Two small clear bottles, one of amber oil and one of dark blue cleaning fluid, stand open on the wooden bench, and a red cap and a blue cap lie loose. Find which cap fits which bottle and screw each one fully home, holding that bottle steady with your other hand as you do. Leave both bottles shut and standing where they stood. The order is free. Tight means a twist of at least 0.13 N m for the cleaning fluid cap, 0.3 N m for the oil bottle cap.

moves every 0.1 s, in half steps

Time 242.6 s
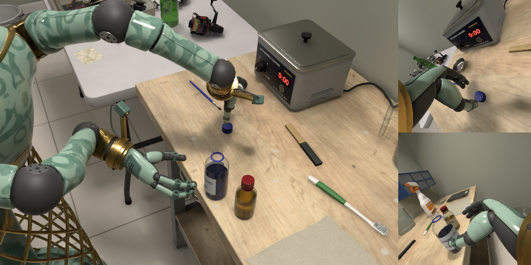C544 R494648375591534525527500404061t513503605i518576606m503576605e442615339 L518655428499600500484500401038t513486605i520435605m506435605e463585405

R510504502 L497516500i500501500
R524512505 L497534500
R537520509 L497544500t500494500i500503500m500502500
R542522512i500501500 L497546500t500497500
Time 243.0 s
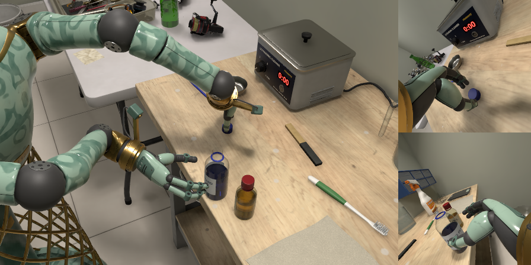C544 R500651377591534525527500404061t513503605i518576606m503576605e441616341 L518662428499600500484500401036t513485605i520436605m506436605e465589405

R541520511t500505500i500498500m500498500 L497534500t500494499i500503499m500503499
R534516509t500502500i500498500 L496518499t500501500i501500500m500501500
R521510505t500505500i500497500
R510504502t500502500m500497500 Lt500498500i500503500m500503500
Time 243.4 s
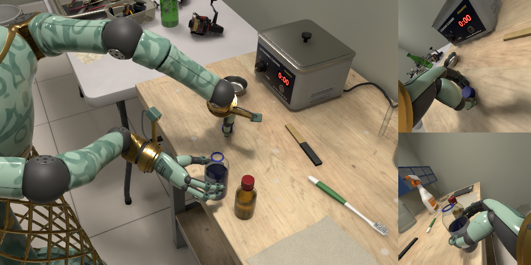C544 R508655379591534525527500404055t513506605i518573606m503574605e441619347 L518667428499600500484500401032t513482604i520438605m506438605e466593405

R503500500t500504500i500496500m500495500 Lt500496500i500505500m500504500
Rt500504500m500495500 Lm500504500
Ri500496500m500495500 Lt500496500i500504500m500504500
Rt500504500i500496500m500495500 Lt500496500i500505500m500504500
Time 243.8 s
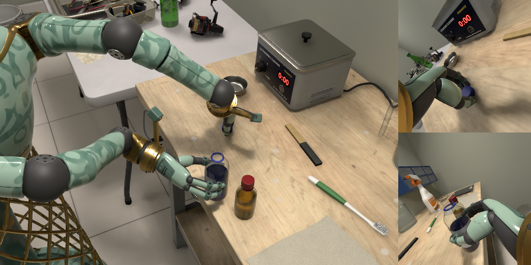C544 R509655379591534525527500404047t513510605i518569606m503569605e440619347 L518667427499600500484500401022t513478604i520444605m505443605e466593405

Rt500504500i500496500m500495500 Li500505500m500504500
Rt500499500i500495500m501500500 Lt499500500i499500500m500499500
Ri500495500m500501500 Lt500493498i499502499m500502499
Rt500501500i500499500m500499500 Lt501485496i499506498m500505498
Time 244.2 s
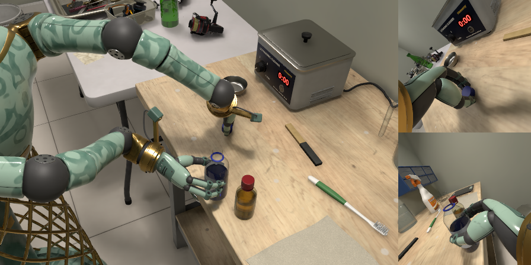C544 R509655379591534525527500404045t513509605i518565606m503568605e440619347 L518667427499600500484500401020t513477604i520445605m506444605e466593405

Rt500510499i500496499m500496499 Lt502481494i499509497m499509497
Rt501518497i500492498m500494499
Rt501521497i500488498m500494499 Li498510497m500509497
Rt501519497m500494499 L494496500m500509497
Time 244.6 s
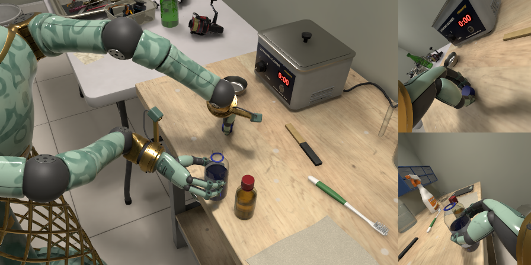C544 R509655379591534525527500404041t513512604i518565605m503566605e440619347 L518667428499600500484500401018t513475604i520445605m505445605e466593405

R496488499t501520497i499487498m500492499 L494478500
R496476501500498500500 L496454499501498499500
R490470518500490500500 L492430500501488499500
R482470537500480500500 L487412501500478500500
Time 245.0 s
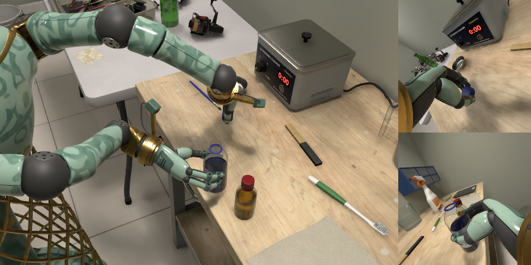C544 R508650382589534530532500405041t513512605i517565605m503566605e441616346 L518655428500600500490500401018t513476604i519445605m505445605e464587405

R478480552500474500500 L479406504500468500500
R475492560500468500500 L469406508500460500500
R475498563500466500500 L463408511500456500500
R476498565500466500500e499512504 L460412508500456500500
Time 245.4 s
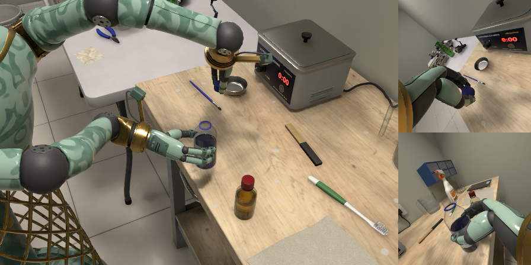C544 R503648397579535551554500416041t513512605i517565605m503565605e442614347 L512634430500600500521500402018t513476604i519445605m505445605e460578407

R475498566501464499500e497522500 L455420494501456501500
R475502563501466499500e497516506 L449432474501456501500
R478510555500470500500e496522510 L448462447500456500500
R482520542500476500500e493530507 L450496429500456500500
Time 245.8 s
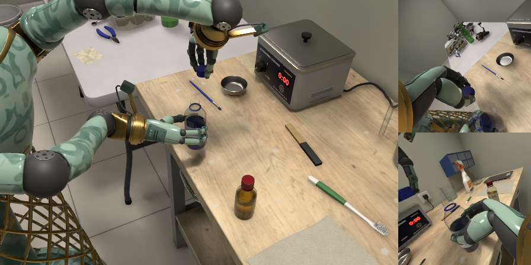C544 R498649410566535567571500430041t513512605i517565605m503565605e441618348 L503623424501600500548500412018t513476604i519445605m505445605e457574406

R490526521500486500500e491534506 L463526439501456501500
R494530506e490534504 L478544460500458503500
R497524500e491524503 L489544483499464501500
R499512499 L493532496500472500500
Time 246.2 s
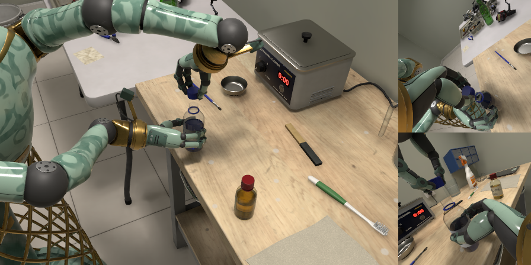C544 R497655413562534571575500434041t514512605i517565605m503565605e439624349 L498630414500600500573500431018t513476604i519445605m505445605e460580404

R497508497 L493516501500484500500
hold
hold
R499506499 Lt500483494
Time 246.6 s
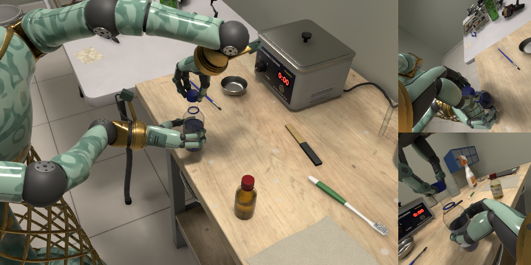C544 R497655413562534571575499434041t515512605i518565605m503565605e439625349 L498632414500600500578500437018t513476604i519445605m505445605e462582404

hold
hold
Rt498520496m500493498 L499502499
hold
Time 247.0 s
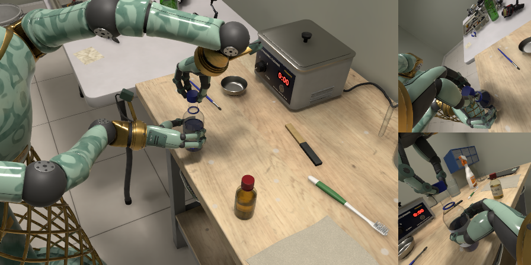C544 R497655413562534571575499434041t515512605i518564605m504565605e439625349 L498632414500600500577500437018t512476604i519446605m505445605e462582405

hold
hold
L497508500
L497516500
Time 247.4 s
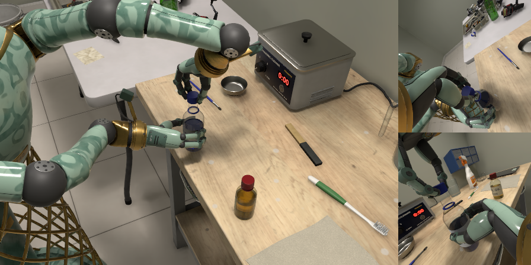C544 R497655413562534571575499434041t515512605i518564605m504565605e439625349 L498633414500600500577500437018t512476604i519446605m505445605e462582405

L496516499
Rt497520496 L496514499
L497512500
L497512500
